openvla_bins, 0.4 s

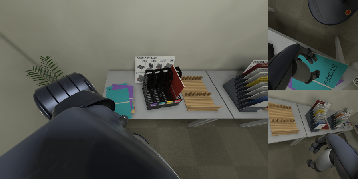R 595 162 269, -6 59 80, 72 -54 44, 22, tips 15 28 124, 23 65 125, 6 65 125, -10 40 66, -22 39 60. L -137 246 753, -61 -12 78, -63 -52 -57, 25, tips 15 -27 124, 24 -67 125, 6 -67 125, -10 -40 66, -21 -39 60. Base. Head 43 57. Camera 1625, 0 -54 -84

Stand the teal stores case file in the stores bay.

128 128 128 128 128 128 58 128 128 128 128 128 128 128 128 128 128 128 128 128 128 128 131 155 127 123 134 192 68 128 128 128 128 128 128 128 128 128 128 128 128 128 128 128 128 128 128 128 128
